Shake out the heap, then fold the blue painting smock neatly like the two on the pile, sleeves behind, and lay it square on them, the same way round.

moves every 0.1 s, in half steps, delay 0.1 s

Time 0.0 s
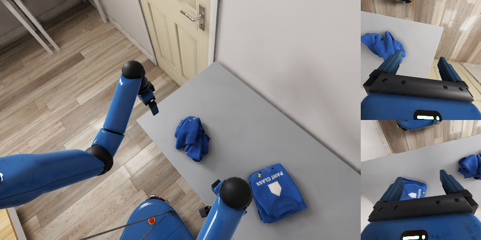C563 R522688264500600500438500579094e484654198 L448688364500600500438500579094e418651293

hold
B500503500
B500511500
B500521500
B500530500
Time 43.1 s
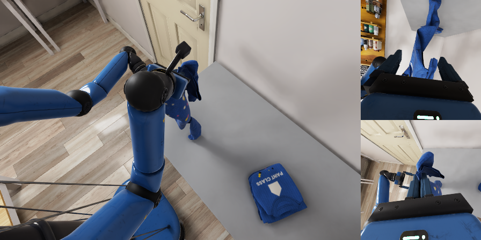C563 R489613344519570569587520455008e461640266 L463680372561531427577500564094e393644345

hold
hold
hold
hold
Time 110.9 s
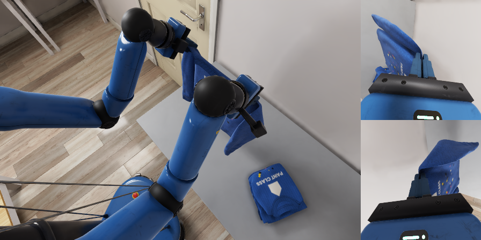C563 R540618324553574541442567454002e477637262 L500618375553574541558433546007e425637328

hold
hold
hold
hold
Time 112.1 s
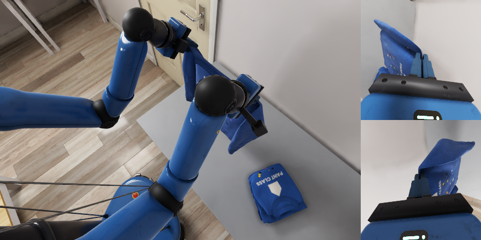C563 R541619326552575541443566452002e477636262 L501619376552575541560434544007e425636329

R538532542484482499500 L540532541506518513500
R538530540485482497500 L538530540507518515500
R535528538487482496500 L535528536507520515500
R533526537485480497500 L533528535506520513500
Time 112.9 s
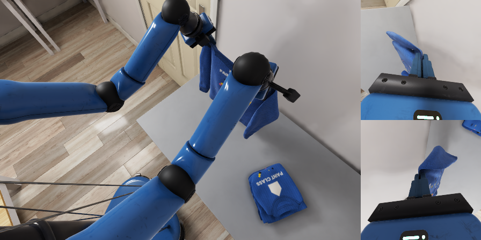C563 R557633343544583536462553424002e486624270 L518632394545582534583447518007e433625338

R535528538486480499500 L537528538507520515500
R535528538485482497500 L535528538506518513500
R533526535487482496500 L531524537506516511500
R518514521491488498500 L518514521505512507500
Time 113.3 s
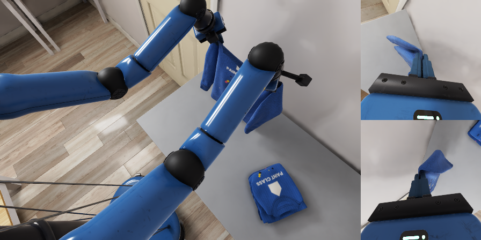C563 R566640352540586532474544414002e491613276 L526640402540586531590456504007e438615343

R505502507 L505502505
hold
hold
hold
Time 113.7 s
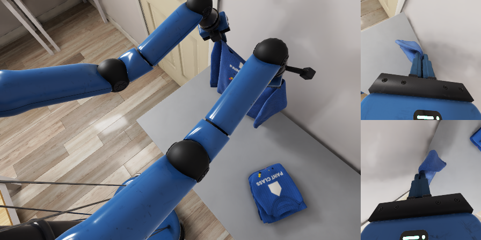C563 R568642355539587531479541411002e493607278 L529642405539587531591459498007e440610345

hold
L500502502
hold
R500500500
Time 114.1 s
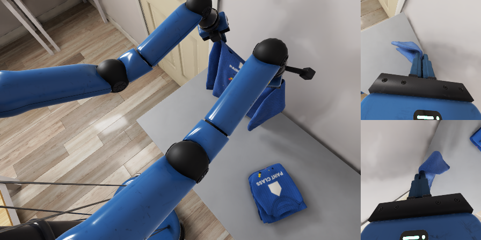C563 R568642355539587531479541411002e493607278 L529642405539587531591459498007e440610345

hold
R498498498
hold
L500498498
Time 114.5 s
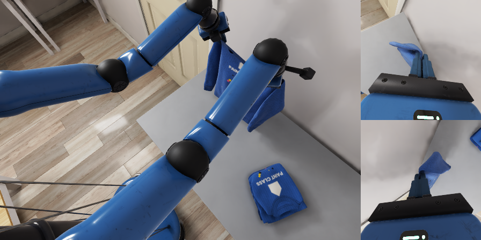C563 R568642355539587531479541411002e493607278 L529642405539587531591459498007e440610345

hold
hold
hold
hold
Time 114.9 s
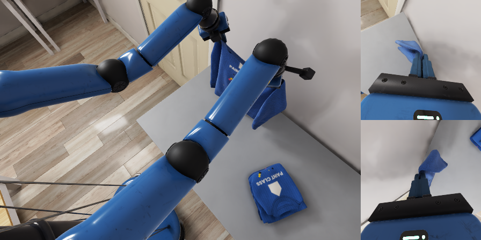C563 R568642355539587531479541411002e493607278 L529642405539587531591459498007e440610345

hold
hold
hold
hold
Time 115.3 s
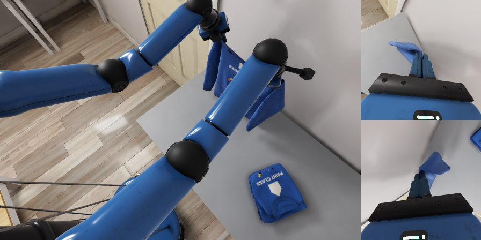C563 R568642355539587531479541411002e493607278 L529642405539587531591459498007e440610345

hold
hold
hold
hold
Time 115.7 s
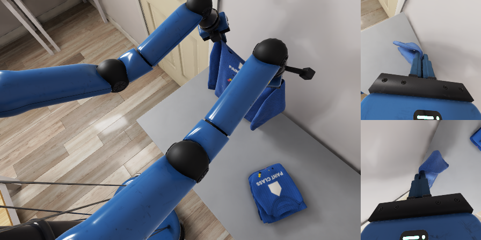C563 R568642355539587531479541411002e493607278 L529642405539587531591459498007e440610345

hold
hold
hold
hold
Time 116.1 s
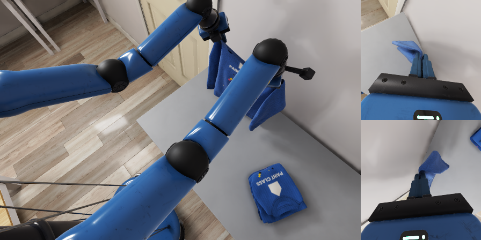C563 R568642355539587531479541411002e493607278 L529642405539587531591459498007e440610345

hold
hold
hold
hold
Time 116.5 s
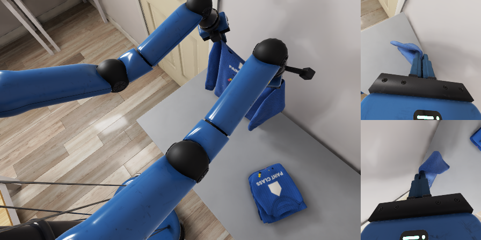C563 R568642355539587531479541411002e493607278 L529642405539587531591459498007e440610345

hold
hold
hold
hold
